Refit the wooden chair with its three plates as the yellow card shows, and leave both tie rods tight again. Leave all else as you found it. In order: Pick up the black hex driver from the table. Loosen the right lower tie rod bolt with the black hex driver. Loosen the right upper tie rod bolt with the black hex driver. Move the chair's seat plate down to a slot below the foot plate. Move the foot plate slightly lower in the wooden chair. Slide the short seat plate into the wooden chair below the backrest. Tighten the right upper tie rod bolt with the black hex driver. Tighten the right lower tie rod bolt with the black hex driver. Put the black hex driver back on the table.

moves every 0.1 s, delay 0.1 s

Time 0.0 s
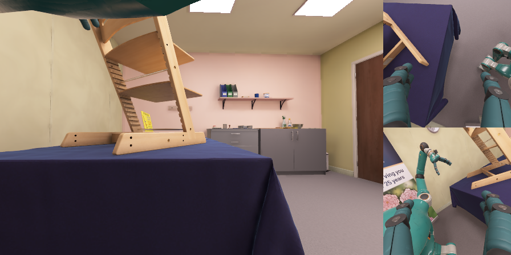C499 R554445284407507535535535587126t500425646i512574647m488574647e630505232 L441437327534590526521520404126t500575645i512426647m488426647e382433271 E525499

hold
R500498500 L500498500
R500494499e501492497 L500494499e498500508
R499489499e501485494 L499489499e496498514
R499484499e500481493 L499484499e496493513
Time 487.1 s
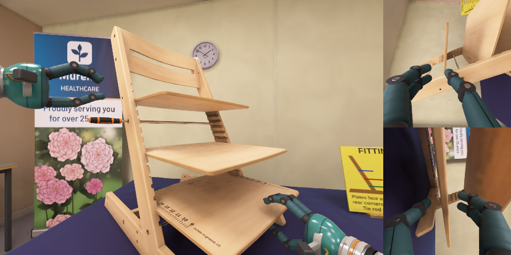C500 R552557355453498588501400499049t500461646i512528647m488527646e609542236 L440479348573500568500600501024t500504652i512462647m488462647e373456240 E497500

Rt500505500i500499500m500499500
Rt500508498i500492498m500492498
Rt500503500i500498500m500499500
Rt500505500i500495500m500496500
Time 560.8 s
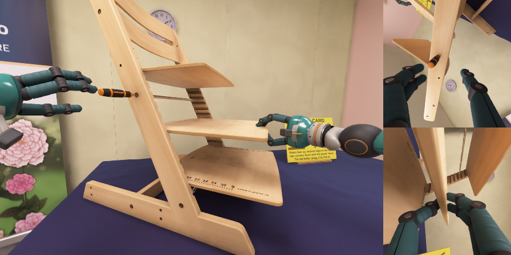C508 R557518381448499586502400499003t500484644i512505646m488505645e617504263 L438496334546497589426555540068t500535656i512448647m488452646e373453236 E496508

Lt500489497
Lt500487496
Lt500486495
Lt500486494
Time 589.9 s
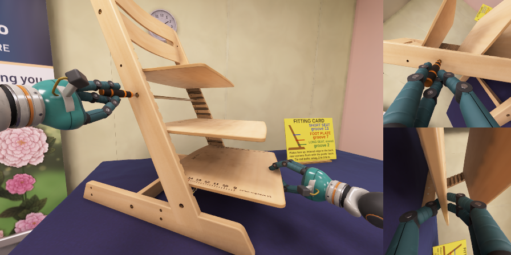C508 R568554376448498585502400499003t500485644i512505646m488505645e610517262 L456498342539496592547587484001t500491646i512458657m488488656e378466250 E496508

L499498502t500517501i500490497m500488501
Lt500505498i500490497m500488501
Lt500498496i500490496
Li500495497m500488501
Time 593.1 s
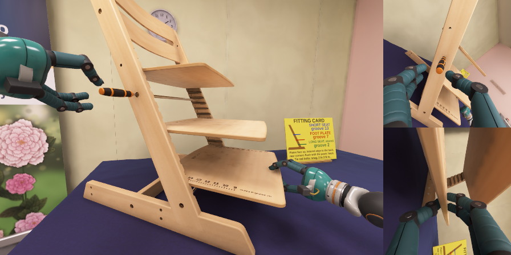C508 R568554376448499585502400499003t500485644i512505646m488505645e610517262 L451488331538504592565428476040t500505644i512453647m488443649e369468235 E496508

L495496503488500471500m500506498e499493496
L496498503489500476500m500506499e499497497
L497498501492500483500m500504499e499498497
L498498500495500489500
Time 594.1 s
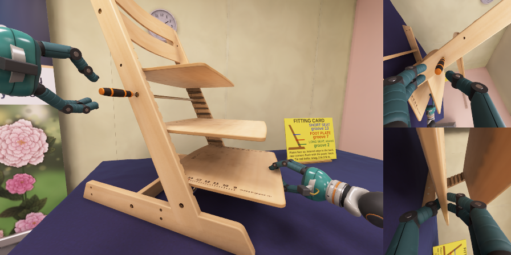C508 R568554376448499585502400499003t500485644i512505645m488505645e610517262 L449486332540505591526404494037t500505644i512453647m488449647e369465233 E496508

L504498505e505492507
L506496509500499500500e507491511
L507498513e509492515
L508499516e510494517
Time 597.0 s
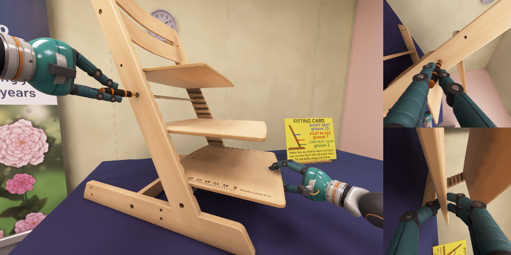C508 R568554376448499585502400499003t500484645i512505645m488505645e610517263 L454485343539504592525403493007t500489648i512468658m488462658e375461244 E496508

L505502502505500513500t500455462i500559482
L506502502506500517500t500454462i500560481m500560484
L506502502507500518500t500453460i500558480m500560484
L505502502505501513500i500556480m500561483
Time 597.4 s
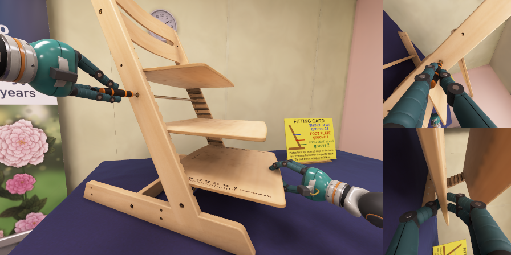C508 R568554376448499585502400499003t500484645i512505645m488505645e610517263 L455485342538504592539409488005t500491649i512474658m488463658e376460245 E496508

L504501503502501507500t500452459i500556479m500562482
Li500556478
Lt500451457i500557478m500563481
Lt500451458i500556477
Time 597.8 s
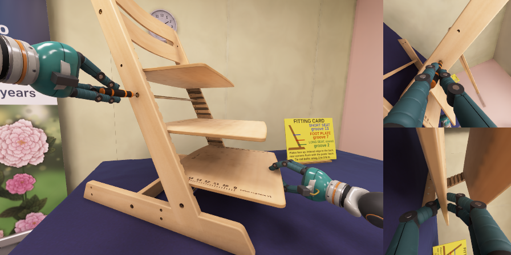C508 R568554376448499585502400499003t500484645i512505645m488505645e610517263 L455486342538503593548414483004t500491649i512475658m488464658e377459246 E496508

L504501503502501507500t500451456i500556477m500562482
L505503502505501514500m500563481
L505504502507500518500t500450455i500555478
L505504502507500519500m500562482
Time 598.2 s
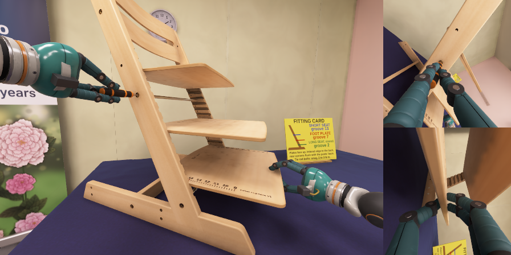C508 R568554376448499585502400499003t500484645i512505645m488505645e610517263 L455486342537503593554418480003t500491649i512477657m488464658e377459246 E496508

L504504502505501515500t500450454i500541482m500563481
Lt500451455i500506498
Lt500452454i500498501m500563482
Lt500453455i500495502m500564481
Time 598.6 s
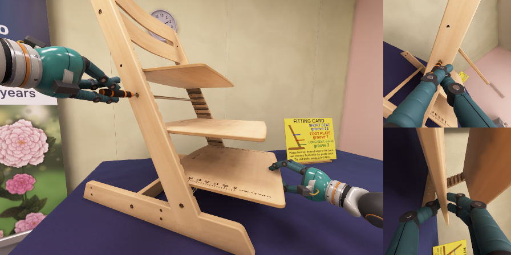C508 R568554376448499585502400499003t500484645i512505645m488505645e610517263 L456486341537502593567431474000t500489649i512503651m488462658e378458247 E496508

Lt500453455i500494501m500564482
L501504503502500507500t500454456i500494501m500565481e504495504
L502505503505500514500t500453455i500493501m500565482
L503506503506500518500t500454456i500492502m500565481
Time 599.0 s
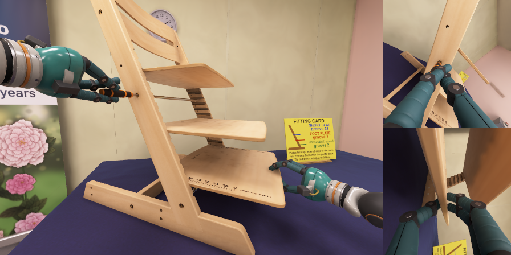C508 R568554376448499585502400499003t500484645i512505645m488505645e610517263 L457486341537501593569433473000t500488648i512501651m488462657e379457248 E496508

L502506503507500519500t500453455i500493503m500565482
L501505503505500515500t500454456m500565481
L500504504t500453455m500565482
Lm500565481
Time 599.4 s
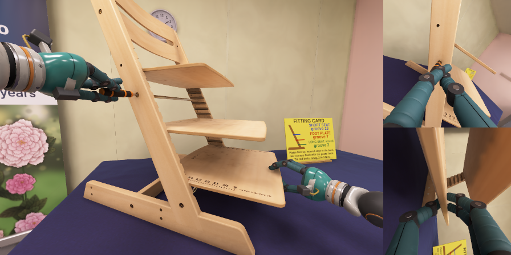C508 R568554376448499585502400499003t500484645i512505645m488505645e610517263 L458487341537500593581451468000t500488648i512501651m488461657e380455249 E496508

Li500493503
L499503504500500504500
L500504504502499509500t500453454
L500505504505499515500t500453455m500566481
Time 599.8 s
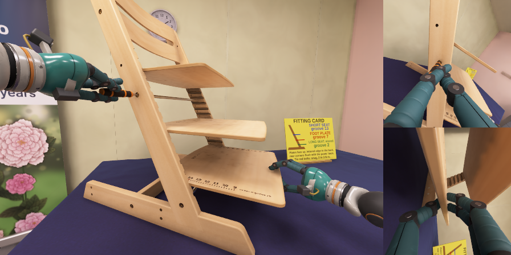C508 R568554376448499585502400499003t500484645i512505645m488505645e610517263 L458487341537500593582453467000t500488648i512501652m488461657e380455249 E496508

L500505504507500518500t500453454m500565481
L499504504508499518500i500494503m500565481
L498502505506499513500
Lt500454456i500494502
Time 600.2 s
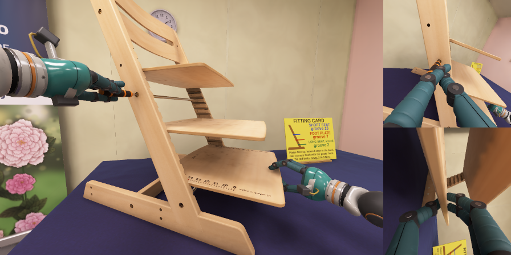C508 R568553376448498585502400499003t500485645i512505645m488505645e610517263 L459489341537500593590475464000t500487648i512499653m488463657e381454251 E496508

hold
L497499505501499502500t500455457i500494500
Lt500455456i500495500
Li500496501
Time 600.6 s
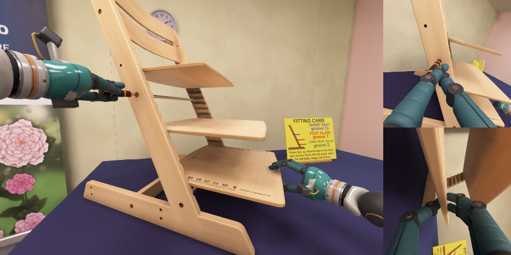C508 R568553376448498585502400499003t500484645i512505645m488505645e610517263 L459490340537500593591480464000t500486647i512496654m488463657e382454251 E496508

Lt500455456i500497501
L497500505503500505500e503496501
L498502504506500512500t500455455i500497501
L498503505508500517500t500455456
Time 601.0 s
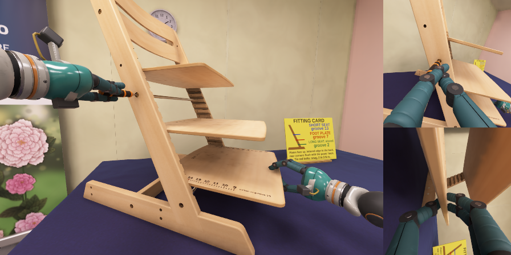C508 R568554376448498585502400499003t500484645i512505645m488505645e610517263 L459490340537501593592483464000t500486647i512496654m488463657e382453251 E496508

L497503505509500518500t500455455i500497502
L497501505507499513500i500496502
L497499505505499507500i500494502
Lt500456456i500501499
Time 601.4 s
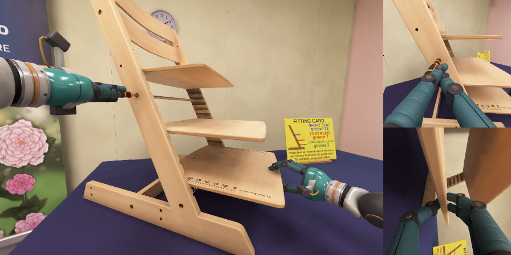C508 R568554376448498585502400499003t500484645i512505645m488505645e610517263 L459493340537500593593506463000t500485647i512493655m488464658e384453253 E496508

Li500503498
Lt500456457i500502498
L497498505503500505500t500457458i500495500
L498500505506500512500t500457458i500492500
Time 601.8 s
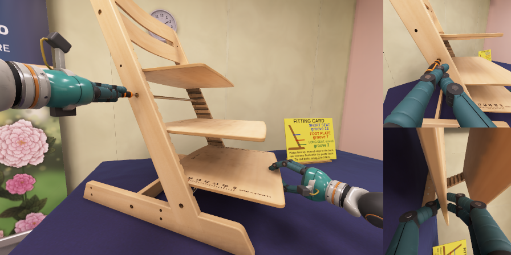C508 R568554376448498585502400499003t500484645i512505645m488505645e610517262 L459493340536500593593508464000t500485647i512496654m488464658e384453253 E496508

L497501505509500516500i500491501
L496500506509501517500t500458459i500490501
L496498506507501512500t500459460i500488502e503496502
L497496505505501505500t500460461i500487502
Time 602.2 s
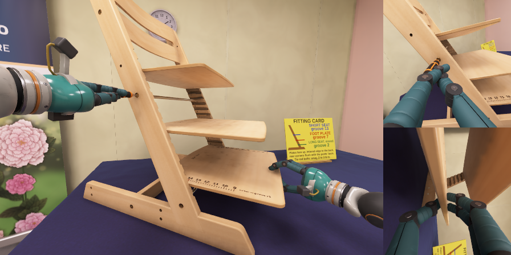C508 R568554376448498585502400499003t500484645i512505645m488505645e610517262 L459495340536500593589531466000t500483646i512497652m488465658e386452254 E496508

Li500485502
Li500483502
Lt500461462i500481502
L497496505505502504500i500485502
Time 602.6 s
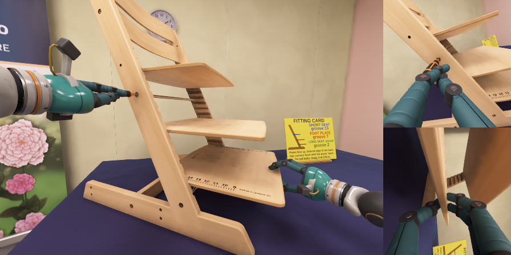C508 R568553376448498585502400499003t500484645i512505645m488505645e610517262 L459495340535500594588536467000t500481645i512497651m488465657e387450255 E496508

L497499505508503511500i500478503
L496499506510503515500t500462463i500484503
L495498506510503516500i500487502
L495497506509503512500i500489502
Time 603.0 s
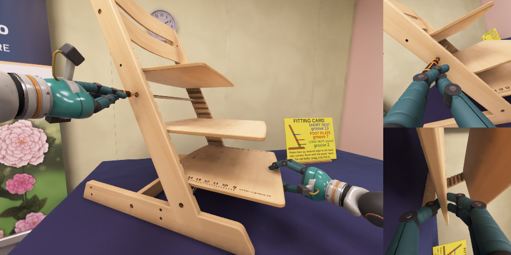C508 R568553376448498585502400499003t500484645i512505645m488505645e610517262 L459496341535500594581550470000t500480644i512496650m488465657e388450256 E496508

Lt500464465i500491502
Lt500464464i500492502m500560480
Lt500464465i500494501
Li500495501
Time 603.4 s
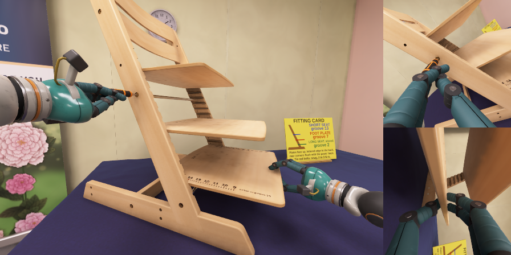C508 R568553376448498585502400499003t500484645i512505645m488505645e610517262 L458497341534500594575560472000t500480644i512497649m488469657e388450256 E496508

L497495505506504505500i500497500
L496498506509504511500i500498500
L495499506511504515500i500500499e495507498
L491499506511502516500t500472477i500497500m500514495
